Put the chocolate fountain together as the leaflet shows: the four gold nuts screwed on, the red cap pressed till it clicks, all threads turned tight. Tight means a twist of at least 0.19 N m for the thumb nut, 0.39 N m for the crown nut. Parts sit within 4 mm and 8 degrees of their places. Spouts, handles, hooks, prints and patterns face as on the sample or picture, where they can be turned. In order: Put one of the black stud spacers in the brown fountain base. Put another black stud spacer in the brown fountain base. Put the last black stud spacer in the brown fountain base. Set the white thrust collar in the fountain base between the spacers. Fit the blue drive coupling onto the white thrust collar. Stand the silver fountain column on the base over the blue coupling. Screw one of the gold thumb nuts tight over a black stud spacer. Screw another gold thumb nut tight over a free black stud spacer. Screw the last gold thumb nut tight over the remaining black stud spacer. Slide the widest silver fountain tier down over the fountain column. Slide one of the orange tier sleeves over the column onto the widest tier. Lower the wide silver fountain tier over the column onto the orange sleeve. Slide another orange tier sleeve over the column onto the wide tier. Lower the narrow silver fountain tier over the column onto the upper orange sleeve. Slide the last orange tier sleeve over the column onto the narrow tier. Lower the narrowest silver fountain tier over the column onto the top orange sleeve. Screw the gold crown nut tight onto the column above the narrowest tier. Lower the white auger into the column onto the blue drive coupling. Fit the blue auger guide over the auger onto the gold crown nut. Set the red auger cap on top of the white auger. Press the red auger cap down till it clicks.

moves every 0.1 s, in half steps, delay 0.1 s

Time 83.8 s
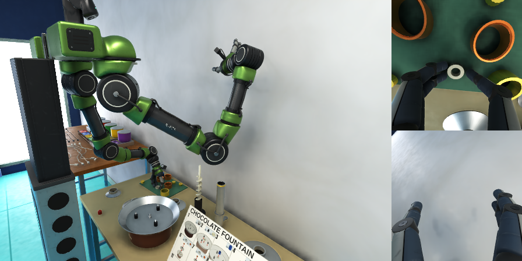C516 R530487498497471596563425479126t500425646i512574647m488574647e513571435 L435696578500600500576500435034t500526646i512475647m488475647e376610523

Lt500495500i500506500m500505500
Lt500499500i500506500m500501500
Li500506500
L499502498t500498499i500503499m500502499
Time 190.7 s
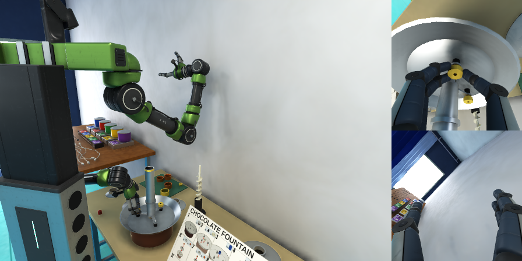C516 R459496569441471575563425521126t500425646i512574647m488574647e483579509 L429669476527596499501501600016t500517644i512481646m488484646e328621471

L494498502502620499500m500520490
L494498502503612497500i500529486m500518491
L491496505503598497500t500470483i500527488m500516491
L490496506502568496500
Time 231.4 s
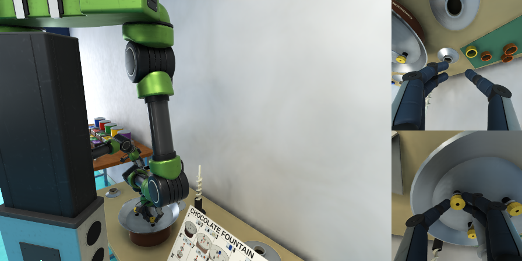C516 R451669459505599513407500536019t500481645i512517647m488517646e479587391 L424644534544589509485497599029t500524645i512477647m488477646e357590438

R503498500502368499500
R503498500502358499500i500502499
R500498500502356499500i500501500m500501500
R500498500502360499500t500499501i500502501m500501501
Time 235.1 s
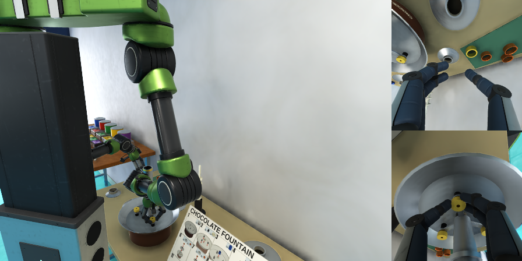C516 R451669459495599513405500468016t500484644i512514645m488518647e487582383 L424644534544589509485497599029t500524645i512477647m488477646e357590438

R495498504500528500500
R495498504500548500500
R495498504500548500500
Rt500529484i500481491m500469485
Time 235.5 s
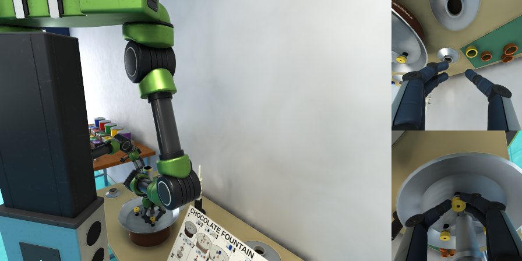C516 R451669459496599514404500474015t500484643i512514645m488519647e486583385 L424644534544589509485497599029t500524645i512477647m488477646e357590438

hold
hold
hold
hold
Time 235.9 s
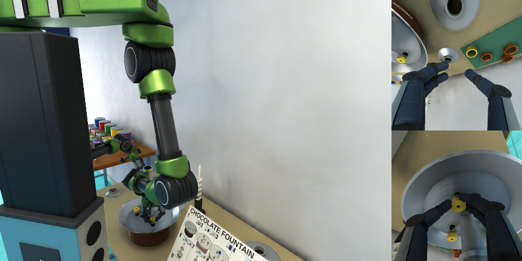C516 R451669459498599514401500490014t500484643i512512645m488519647e485584386 L424644534544589509485497599029t500524645i512477647m488477646e357590438

Rt500516494i500491497m500483494
Rt500499500i500499500m500499500
Rt500498500i500501500m500501500
Rt500498500i500503500m500502500
Rt500497500i500504500m500503500
R498494507t500492500i500512500m500507499
R497478505t500481501i500523501m500515499
R501460502502502499500t500474502i500535500m500522500
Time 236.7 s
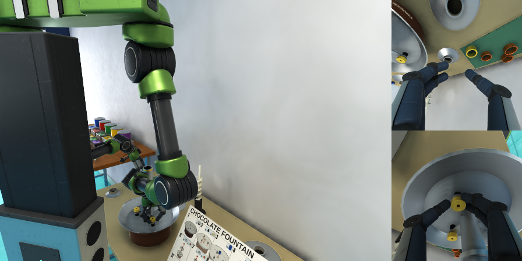C516 R451669459499599514400500491024t500479644i512518645m488524647e484584386 L424644534544589509485497599029t500524645i512477647m488477646e357590438

R525438489500510494500t500471501i500533500m500526500
R553422482501518489500t500475501i500525500m500524500
R591422481501530483500i500513500
R618434485503542479500
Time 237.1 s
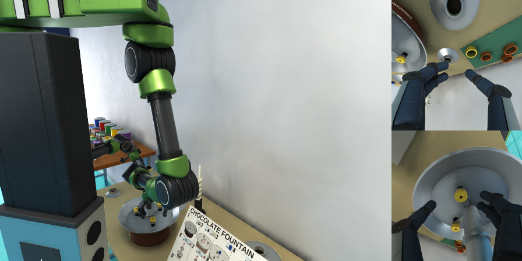C516 R454661459501599514400502495085t500449646i512553646m488549647e486583384 L424644534544589509485497599029t500524645i512477647m488477646e357590438

R632450496503548479500
R634462505505552478500
R634470513505556478500m500501500
R635474515505560478500
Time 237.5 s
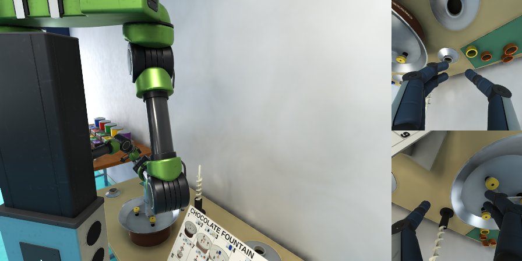C516 R473652458514598514402512518100t500441646i512558646m488557647e478581375 L424644534544589509485497599029t500524645i512477647m488477646e357590438

R642480517505570475500
R648488514507582471500
R652504510509592467500
R654518506510594463500
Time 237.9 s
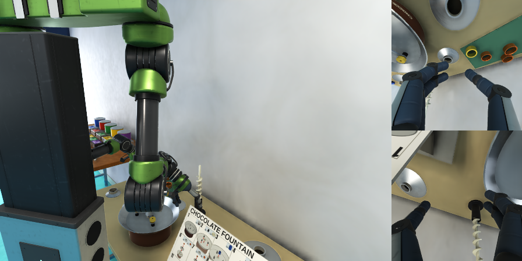C516 R492649460528596510413520546100t500441646i512558646m488558647e463584380 L424644534544589509485497599029t500524645i512477647m488477646e357590438

R657536494513588463500
R658546480514578464500
R657552460517564467500
R655554445520550470500
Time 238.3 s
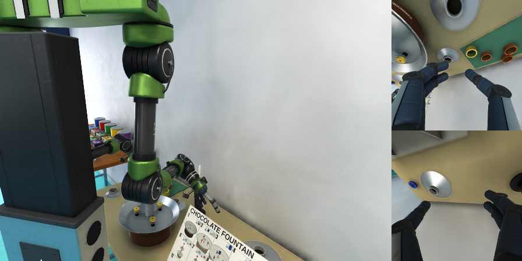C516 R516652461546589497450529581100t500441646i512558646m488558647e458589398 L424644534544589509485497599029t500524645i512477647m488477646e357590438

R651558434521540475500
R647562426523532481500
R643566424522532489500
R639570426522532495500
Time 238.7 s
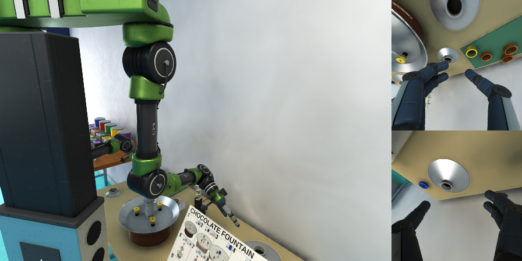C516 R543661451558581491480524595100t500441646i512558646m488558647e459590408 L424644534544589509485497599029t500524645i512477647m488477646e357590438

R624576433521534503500
R603578445521534506500
R570570462516526507500
R540558479
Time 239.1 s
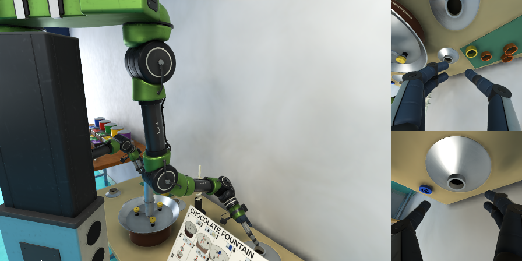C516 R561671442557582490495515599100t500441646i512558646m488558647e469590418 L424644534544589509485497599029t500524645i512477647m488477646e357590438

R515536490505508503500
hold
hold
hold
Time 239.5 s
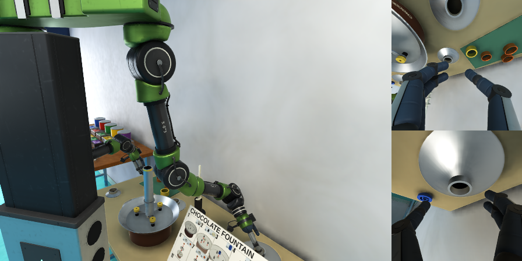C516 R568681438554584490505509599100t500441646i512558646m488558647e477589422 L424644534544590509485497599029t500524645i512477647m488477646e357590438

hold
hold
R503510503
R504524507
R504540507
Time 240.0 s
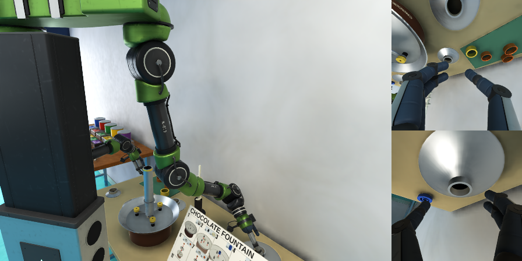C516 R568681438553584490505509600100t500441646i512558646m488558647e478589422 L424644534544590509485497599029t500524645i512477647m488477646e357590438

R502550506
R501548502
R500540500
R497526500
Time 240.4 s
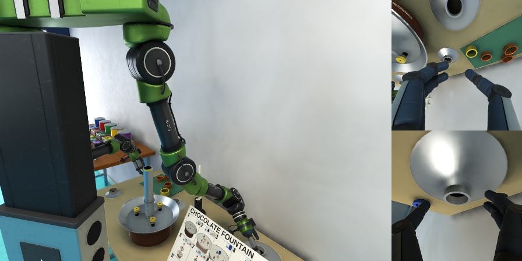C516 R569688439553584490505509599100t500441646i512558646m488558647e484587427 L424644534544590509485497599029t500524645i512477647m488477646e357590438

hold
hold
hold
hold
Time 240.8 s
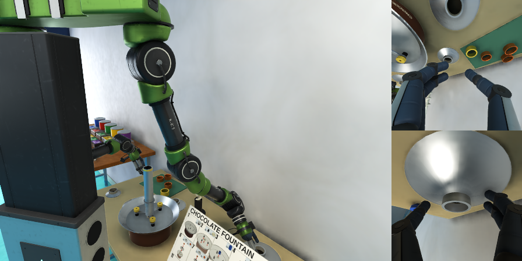C516 R569692439553584490505509600100t500441646i512558646m488558647e488586429 L424644534544590509485497599029t500524645i512477647m488477646e357590438

hold
Rt500516500m500485501
Rt500523501m500484501
Rt500523500m500484501
Rt500518500m500484499
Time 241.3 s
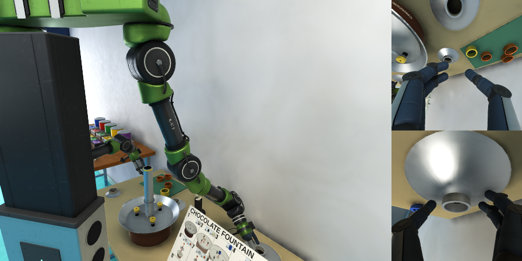C516 R569692440553584490505509600079t500457647i512558646m488546648e488586429 L424644534544590509485497599029t500524645i512477647m488477646e357590438

Rt500516500m500485499
Rt500515499m500485498
R499498498t500515499m500487499
Rt500517497m500486498
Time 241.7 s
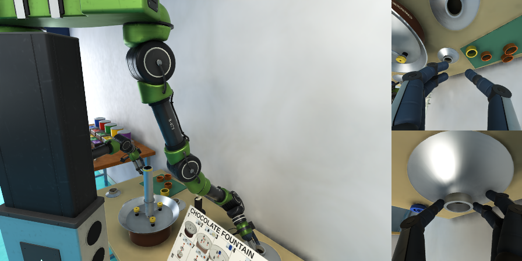C516 R569691439553584490505509600061t500470647i512560646m488536647e488586429 L424644534544590509485497599029t500524645i512477647m488477646e357590438

Rm500485498
Rm500483497
hold
Rt500513497
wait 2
R499490498
R499480498
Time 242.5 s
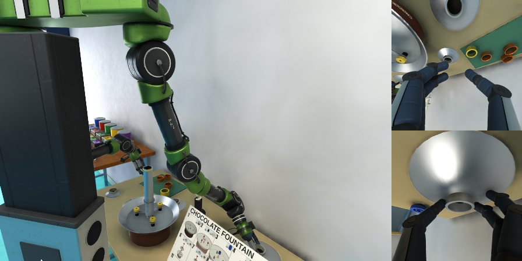C516 R569691439553584490505508600060t500472648i512560646m488537648e488586429 L424644534544590509485497599029t500524645i512477647m488477646e357590438

R499470498
R499466498
R497474497
R499482498
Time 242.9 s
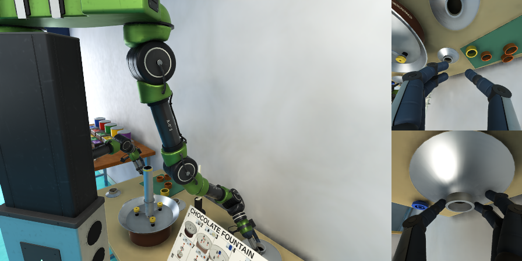C516 R569688439553584490505509600059t500472648i512559646m488537648e484587427 L424644534544590509485497599029t500524645i512477647m488477646e357590438

hold
R497494500
hold
hold
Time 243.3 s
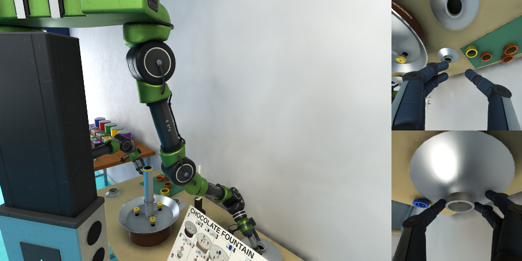C516 R569687439553584490505509600059t500472648i512559646m488537648e483588426 L424644534544590509485497599029t500524645i512477647m488477646e357590438

R496484501503508497500
R493470504506518495500
R482452513515538487500
R469440526524558482500
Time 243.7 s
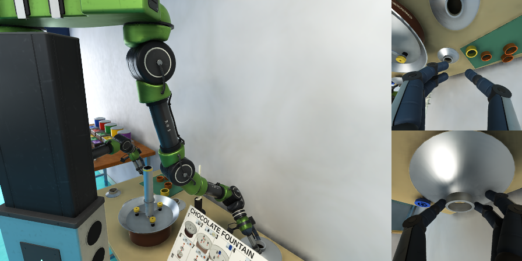C516 R569684440554584489510507599059t500472648i512559646m488537648e482588425 L424644534544590509485497599029t500524645i512477647m488477646e357590438

R449436542533576480500
R431438555537588479500
R416444568541594481500
R404448575542598485500
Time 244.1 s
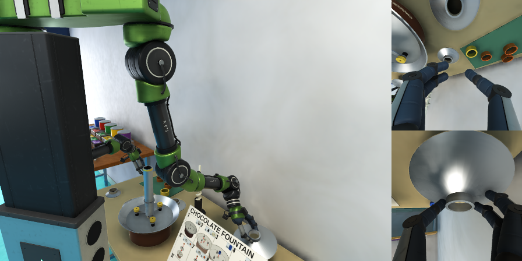C516 R561675446557580481547488587059t500472648i512559646m488537648e478589425 L424644534544590509485497599029t500524645i512477647m488477646e357590438

R395448583545600491500
R389446585544602497500
R383440585545602501500
R381432582548600504500
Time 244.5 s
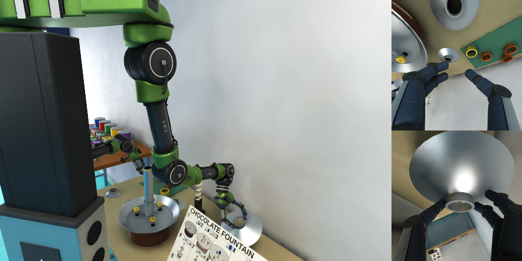C516 R546667459549582471583467546059t500472648i512559646m488537648e475589425 L424644534544590509485497599029t500524645i512477647m488477646e357590438

R377420577548598507500
R375406571546596511500
R375390563544592515500
R376378554541584518500
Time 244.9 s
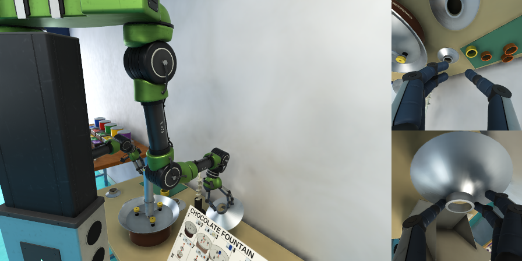C516 R527655471531591472593465490059t500472648i512559646m488537648e470590421 L424644534544590509485497599029t500524645i512477647m488477646e357590438

R381368545535574520500
R386360535531566521500
R391354529528558524500
R396348522526552525500
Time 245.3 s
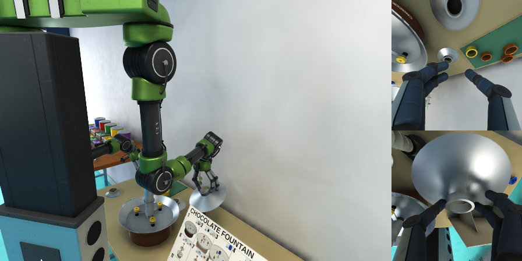C516 R508636478512598481583480448059t500472648i512559646m488537648e464591414 L424644534544590509485497599029t500524645i512477647m488477646e357590438

R399346517523546528500
R401344513520542530500
R399348507517536533500
R393354503511530535500
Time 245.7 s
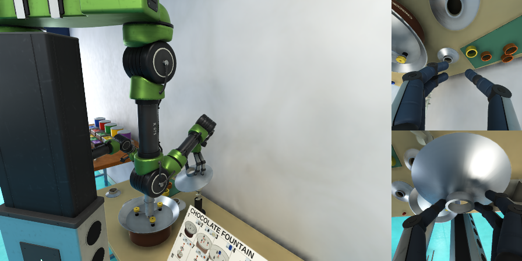C516 R493612482495600493569498428059t500472648i512559646m488537648e460590409 L424644534544589509485497599029t500524645i512477647m488477646e357590438

R380368497504522536500
R366386493495516538500
R348416487485506538500
R338448482475500539500
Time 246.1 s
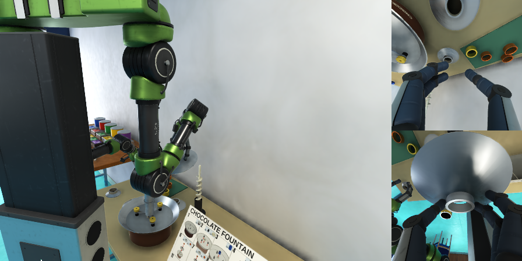C516 R474593482476597496559512420059t500473648i512559646m488538648e461590409 L424644534544590509485497599029t500524645i512477647m488477646e357590438

R343492478467492538500
R360528479464490535500
R401550484471492527500
R441556489481496518500
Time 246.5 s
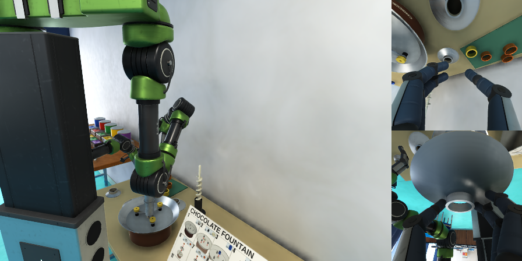C516 R450591478459589480560510421059t500473648i512559646m488538648e461590407 L424644534544589509485497599029t500524645i512477647m488477646e357590438

R475544495
hold
hold
R499502498500500500500
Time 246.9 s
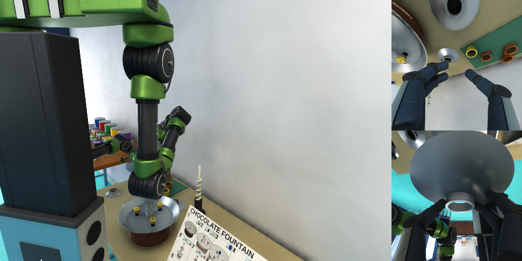C516 R445598477454585474560509421059t500473648i512559646m488538648e460590403 L424644534544589509485497599029t500524645i512477647m488477646e357590438

hold
hold
R497506500
R498516501
R498526501
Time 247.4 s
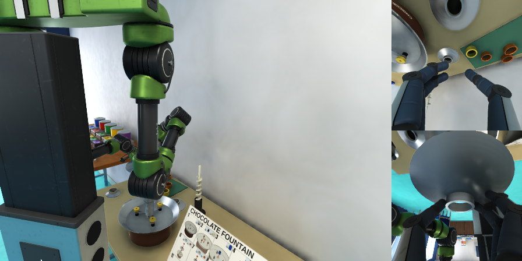C516 R445598478454585474560508421059t500473648i512559646m488538648e460590403 L424644534544589509485497599029t500524645i512477647m488477646e357590438

R499534498
R499550498
R499568498
R499588498
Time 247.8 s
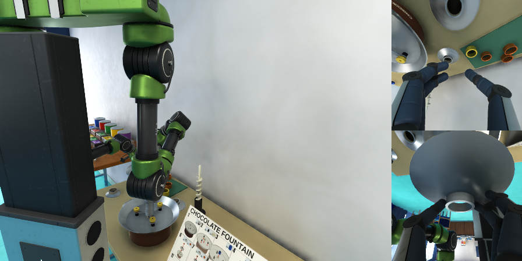C516 R445605478454585474560508421059t500473648i512559646m488538648e460590401 L424644534544589509485497599029t500524645i512477647m488477646e357590438

R499604498
R500616497
R500620497
R500622497
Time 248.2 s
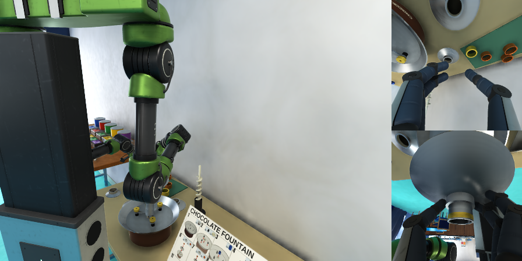C516 R445621478454585474560508421058t500473648i512559646m488538648e459589397 L424644534544589509485497599029t500524645i512477647m488477646e357590438

R499620498
R499614498
R499604498
R500582497
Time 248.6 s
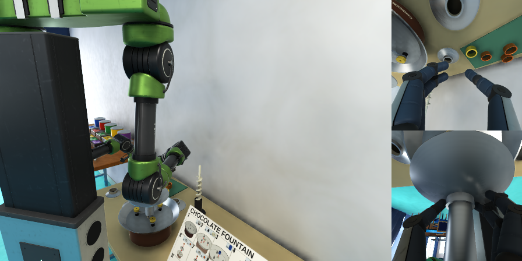C516 R445638478454585474560508421058t500473648i512559646m488538648e458589395 L424644534544589509485497599029t500524645i512477647m488477646e357590438

R500560497
R500534497
hold
hold
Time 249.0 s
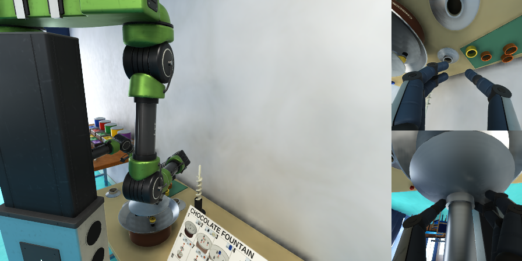C516 R445649478454585474560508421058t500473648i512559646m488538648e458589396 L424644534544589509485497599029t500524645i512477647m488477646e357590438

hold
hold
R499502498t500506499m500491499 L493506511500496500500t500509500i500491500m500491500
Rt500499500m500499500 L485512526502490499500t500517500i500483500m500483500
Rt500498500i500502500m500501500 L472524547502480496500t500517500i500483500m500483500
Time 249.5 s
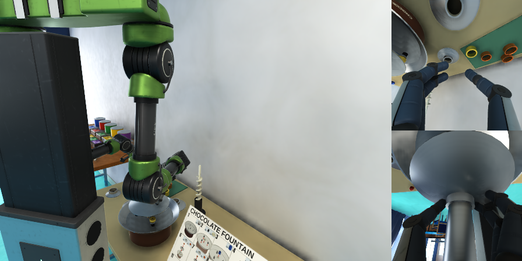C516 R445650478454585474560508421059t500473648i512559646m488538648e458589396 L424644534544589509485497599029t500524645i512477647m488477646e357590438

R499500498t500497500i500503500m500502500 L460536567502472493500
Rt500496500i500505500m500504500 L448548591502464493500
R499494498t500490499i500508500m500508500 L438556607504460492500
R499478498t500476498i500512500m500515499 L433558616502456490500
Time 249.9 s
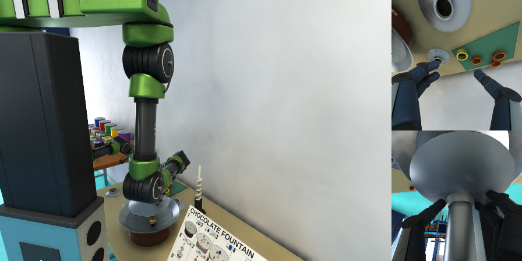C516 R445650478454585474560508421064t500470648i512562646m488541648e458589397 L419649544545588515473497596064t500541645i512460647m488460646e359590442

R503454497500502500500t500474498i500510500m500516499 L430560616502456490500
R518422493493516498500m500510499 L432554609502458490500
R538394489488532495500t500491499m500504499 L439548598504462492500
R570380483484548490500i500499500 L452538577502470493500
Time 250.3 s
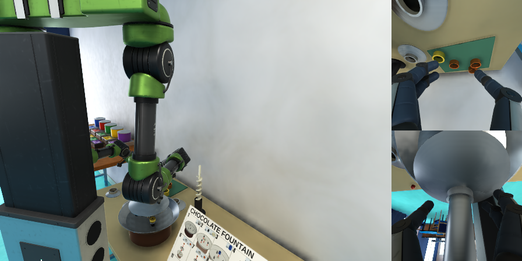C516 R445644478454585474559508420103t500445646i512574646m488556647e458589395 L408659562544586526451499587065t500542645i512459647m488460646e362588454

R597376476480556485500i500497501 L465526555502480496500
R623386470479560484500i500495501 L479514531500488497500
R639394467477562482500i500494500 L489506515
R651406465477562482500i500493500
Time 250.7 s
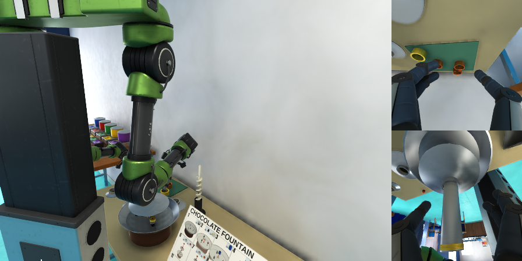C516 R458626475453586479535497406104t500442646i512572647m488556647e453588393 L402664573543584533440500580065t500542645i512459647m488460646e364585464

R655412464479562481500i500493500
R658418461480562480500i500494500
R661422459484562477500i500493500
R661428456485560476500i500493500
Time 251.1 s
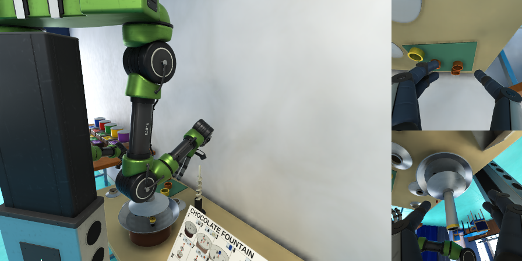C516 R482612471455588486501485401100t500442646i512563647m488556647e452589401 L401665574543584533439500579065t500542645i512459647m488460646e364585465

R663430452487558472500
R663434449488556471500
R664436446490556469500
R662438445491552468500
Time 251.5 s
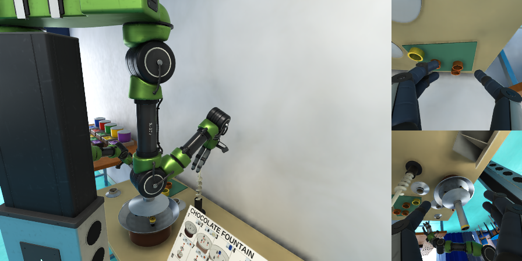C516 R504602465462592492472480406097t500442646i512557647m488556647e460590411 L401665574543584533439500579065t500542645i512459647m488460646e364585465

R663438442491550468500
R660438439490544466500
R659436434487540469500
R656434431486536470500
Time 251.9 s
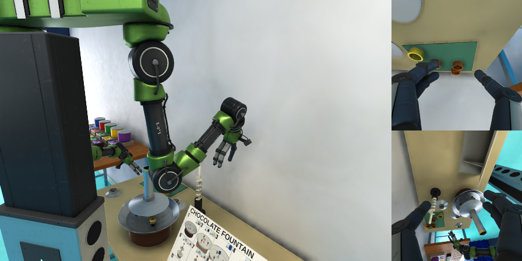C516 R532592456477597497441484421097t500442646i512556647m488556647e474590418 L401665574543584533439500579065t500542645i512459647m488460646e364585465

R655432430482534473500
R653430427481530474500
R649428425478528477500
R646424422478526480500
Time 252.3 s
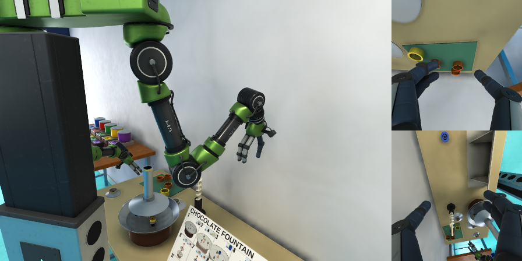C516 R557582446490599493425488435097t500442646i512556647m488556647e491586421 L402664574543584533439500579065t500542645i512459647m488460646e364585465

R642420417476526484500
R637414414473526486500
R633410409473526489500
R625404406471524490500
